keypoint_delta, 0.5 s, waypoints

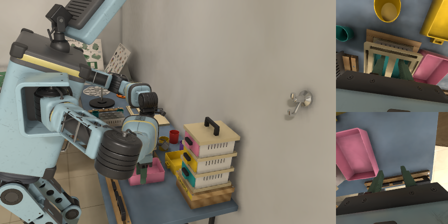R -60 646 865, -1 100 0, 35 0 -94, 48. L -64 658 1147, -3 100 -1, 35 0 -94, 36. Base. Camera 738, 3 40 92, 100 -6 0

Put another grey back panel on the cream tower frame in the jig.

R499500500 L498490500501500500501501500 B500500500
